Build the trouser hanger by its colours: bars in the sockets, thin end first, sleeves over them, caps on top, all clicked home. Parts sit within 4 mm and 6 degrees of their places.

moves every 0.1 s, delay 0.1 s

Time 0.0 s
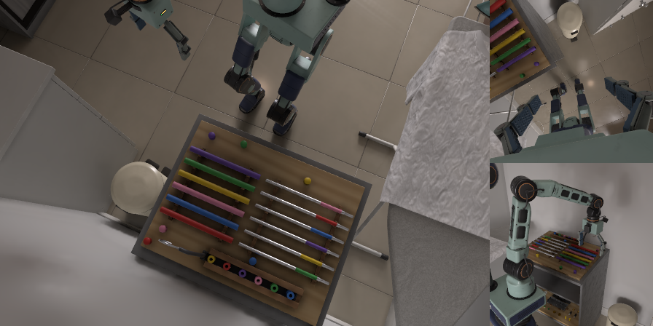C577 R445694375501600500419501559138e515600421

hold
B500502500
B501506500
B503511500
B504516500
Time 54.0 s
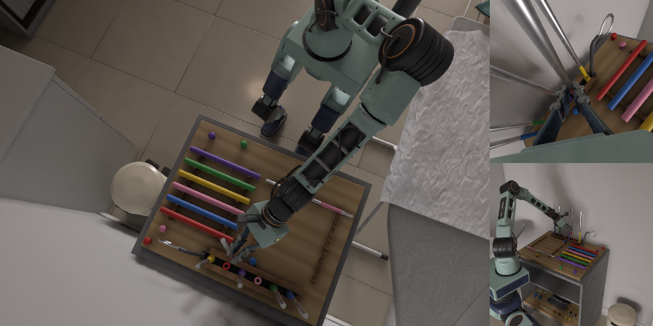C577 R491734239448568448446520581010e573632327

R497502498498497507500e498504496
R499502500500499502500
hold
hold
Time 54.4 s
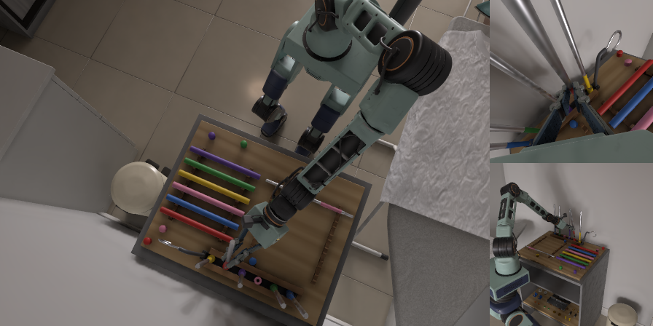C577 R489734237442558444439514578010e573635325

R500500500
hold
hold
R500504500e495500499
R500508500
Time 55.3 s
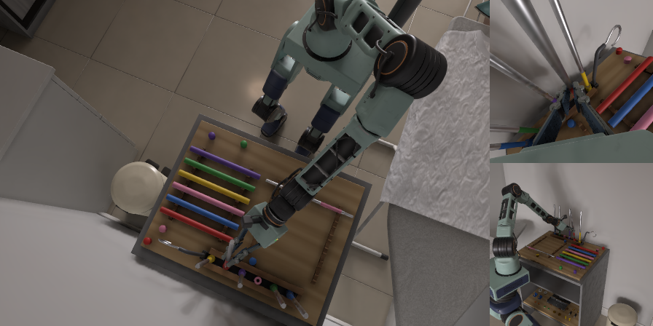C577 R489738237442559444439514578010e571636324

R501502503
R500502502501500499500
R497501497508500496500
R494500489514500494500
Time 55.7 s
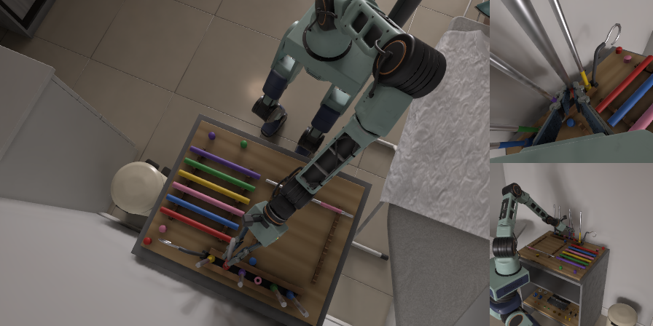C577 R489738238442559444439514578010e571636324

R493500483517500493500
R494501483516500494500
R497501490509500497500
hold
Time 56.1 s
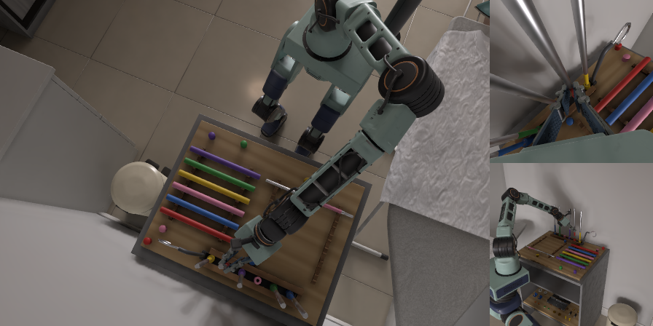C577 R486738232449576460440502580010e576648318

hold
hold
R500507500
R500512500
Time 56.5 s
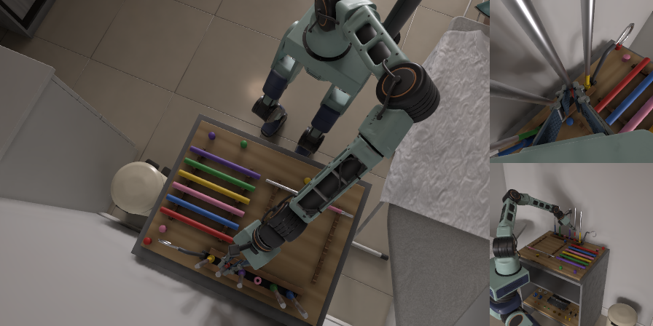C577 R486738231449577461440501580010e576649317

R500513500
R501512500
R501514500501500499500
R502515501502500498500
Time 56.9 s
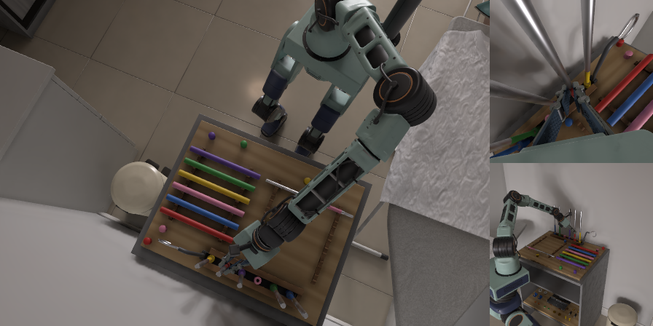C577 R486743231449577461440501580010e575651316

R502518501
R503520502
R503520502503500497500
hold
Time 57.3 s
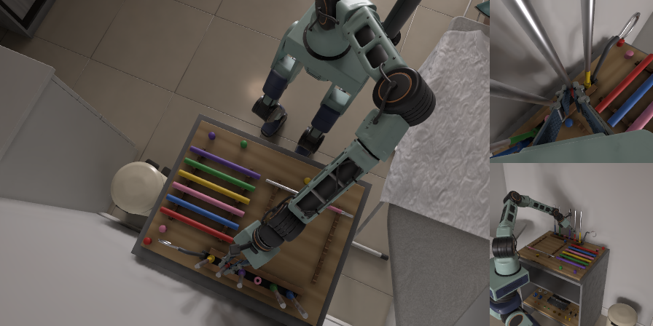C577 R486744231449576460440501580010e575652315

hold
hold
R502511501502500498500
R501503501501500499500
